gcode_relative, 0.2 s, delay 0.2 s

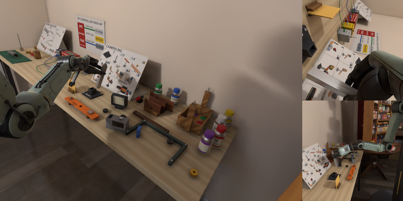R 287 639 985, 77 46 -45, -46 88 12, 17, tips 19 32 149, 31 67 150, 9 68 150, -14 52 68. Base. Camera 405 -323 1354, 18 85 -50, 98 -15 11

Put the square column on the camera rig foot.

G91 G1 X-26.0 Y13.0 Z-8.5 A1.9 B-6.2 C4.3 S1.6
M100 (thumb) 1.7 -0.8 0.2
